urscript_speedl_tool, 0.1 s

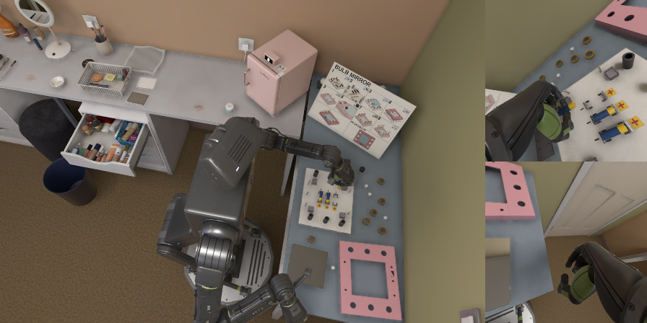R 183 1352 148, -9 98 18, 58 20 -79, 6, tips 18 32 106, 18 62 108, 7 43 74, -10 40 66, -21 39 60. L 429 1382 661, -11 99 3, -97 -12 19, 1, tips 18 -35 106, 18 -58 108, 7 -45 63, -10 -43 56, -22 -42 51. Base. Camera 1441, 0 87 49, 100 0 0

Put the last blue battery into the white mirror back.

speedl(in_tool([-0.002, 0.003, 0.001, 0.00, 0.00, 0.00]), a=5) # right
rq_move(238) # right
set_thumb([0.000, 0.000, 0.000]) # right
set_index([0.000, 0.000, 0.000]) # right
set_middle([0.000, 0.000, 0.000]) # right
set_ring([0.000, 0.000, 0.000]) # right
set_little([0.000, 0.000, 0.000]) # right
speedl(in_tool([0.161, -0.007, 0.052, -0.21, -0.01, 0.04]), a=5) # left
rq_move(255) # left
set_thumb([0.000, 0.000, 0.000]) # left
set_index([0.000, 0.000, 0.000]) # left
set_middle([0.000, 0.000, 0.000]) # left
set_ring([0.000, 0.000, 0.000]) # left
set_little([0.000, 0.000, 0.000]) # left
set_base([0.000, 0.000, 0.00])
